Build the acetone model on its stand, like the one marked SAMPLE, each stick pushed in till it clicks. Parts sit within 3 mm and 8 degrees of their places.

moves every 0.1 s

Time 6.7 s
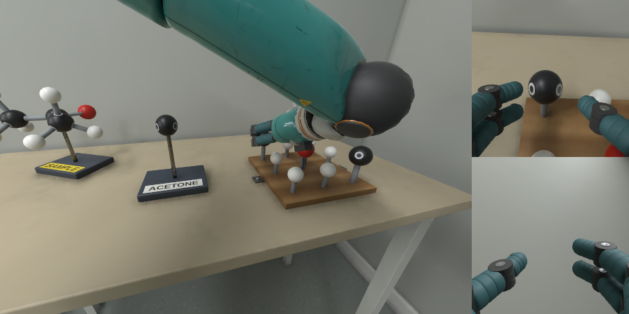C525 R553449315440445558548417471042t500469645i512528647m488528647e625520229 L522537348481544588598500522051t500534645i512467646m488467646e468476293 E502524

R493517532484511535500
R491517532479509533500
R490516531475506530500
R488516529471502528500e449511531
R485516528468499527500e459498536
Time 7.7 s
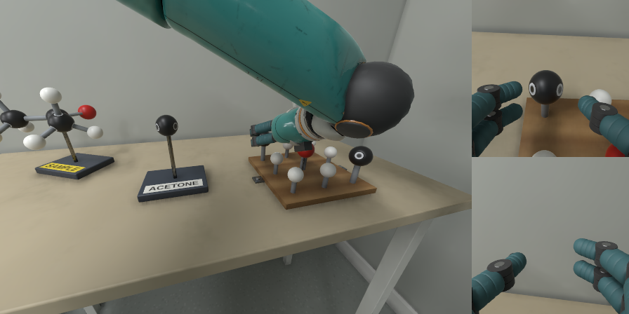C525 R538466344469501595594487531044t500469645i512529647m488529647e583531264 L522537348480544588598500522052t500535645i512466646m488466646e468476293 E502524

R473508507475471508500e513470521
R472506504479469507500
R471505502482467506500
R469503499484466505500
R468501496487467505500
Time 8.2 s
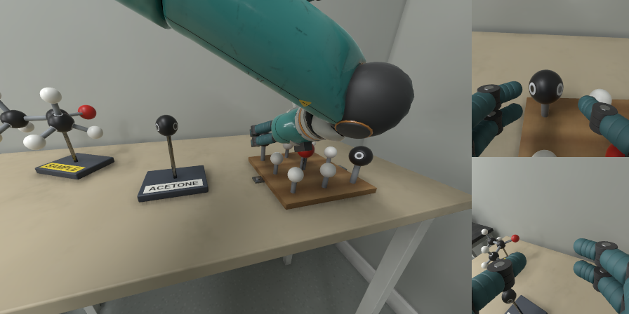C525 R522470345422525558562518576044t500469645i512529647m488529647e585517274 L522537348480544588598500522052t500535645i512466646m488466646e468476293 E502524

R465500493491465505500
R462500491495463505500
R461499489498464506500
R462498488498467505500
R467498489499473504500
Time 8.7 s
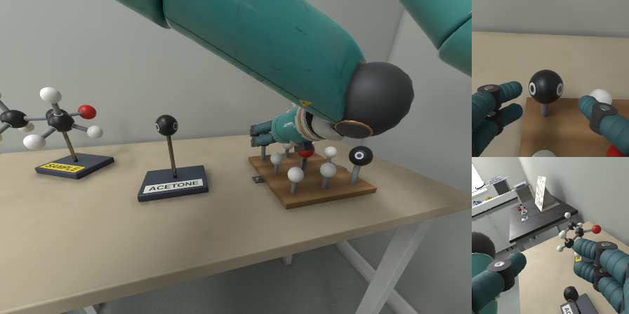C525 R501470339402520496502529596044t500469645i512529647m488529647e570505285 L522537348480544588598500522052t500535645i512466646m488466646e468476293 E502524

R474498491500479503500
R484499494500487502500
R492499497500493501500
R497500499
hold
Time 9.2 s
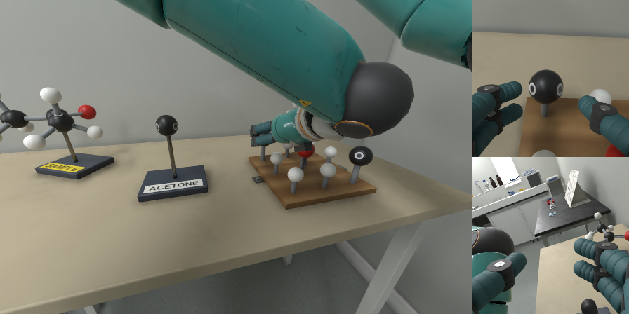C525 R493469336405517474479529593044t500469645i512529647m488529647e562498288 L522537348480544588598500522052t500535645i512466646m488466646e468476293 E502524

hold
hold
R496500500 L499500499501501500500
R491500500 L499500497501504500500
R482500501 L496499495502510500500
R475499501 L494499494503515500500e479484506
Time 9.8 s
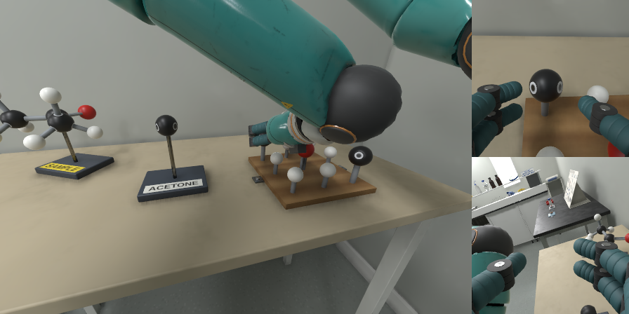C525 R488469336405517474480529593044t500469645i512529647m488529647e560497289 L521537347490541590599499512052t500535645i512466646m488466646e464475294 E502524

R478499501 L491499496501517500500e478476506
R486500500 L491498501498517501500e476475505
L493500504497511502500
R499499500 L496500504498506501500
L499501503
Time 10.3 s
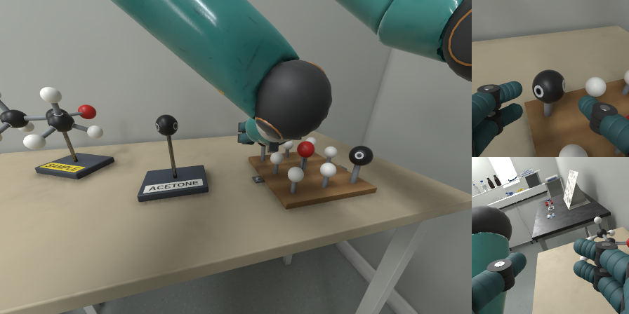C525 R482469336405517474480529594044t500469645i512529647m488529647e556496289 L518536348508543590600501490052t500535645i512466646m488466646e455466297 E502524

hold
hold
hold
L501501502
L501502505499499500500
L501504508499499499500
